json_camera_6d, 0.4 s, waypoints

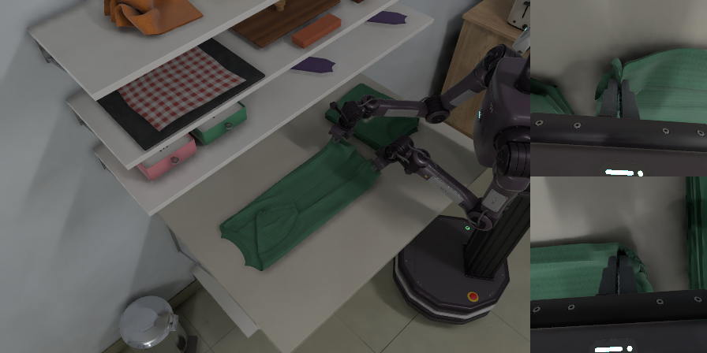R 299 -152 1926, -15 45 88, 76 -51 39, 2. L 438 -36 1826, -23 34 91, -76 51 -39, 3. Base. Camera 1495, -6 -61 -79
{"right": {"position": [0.299, -0.152, 1.926], "rotation": [-0.627, -0.733, 0.264, 0.764, -0.514, 0.390], "gripper": 0.002}, "left": {"position": [0.438, -0.036, 1.826], "rotation": [0.601, 0.786, -0.144, -0.764, 0.513, -0.390], "gripper": 0.003}, "base": [0.000, 0.000, 0.000]}

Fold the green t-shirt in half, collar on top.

{"right": {"position": [0.293, -0.157, 1.911], "rotation": [-0.616, -0.756, 0.223, 0.764, -0.503, 0.405], "gripper": 0.000}, "left": {"position": [0.431, -0.041, 1.812], "rotation": [0.590, 0.799, -0.118, -0.764, 0.506, -0.400], "gripper": 0.000}, "base": [0.000, 0.000, 0.000]}
